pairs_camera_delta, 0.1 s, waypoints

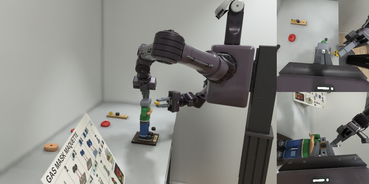R 109 59 1207, -89 8 -46, 3 -97 -23, 21. L 40 20 1206, 9 68 73, 98 8 -20, 9. Base. Camera 536, 3 -97 -22

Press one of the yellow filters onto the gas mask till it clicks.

R: position x=-5 y=+1 z=-5 grip=-21 | L: position x=+0 y=+0 z=+0 rotation rx=+0.3 ry=+0.2 rz=-0.4 grip=-9 | base forward=+1 left=+0 turn_left=+0.0
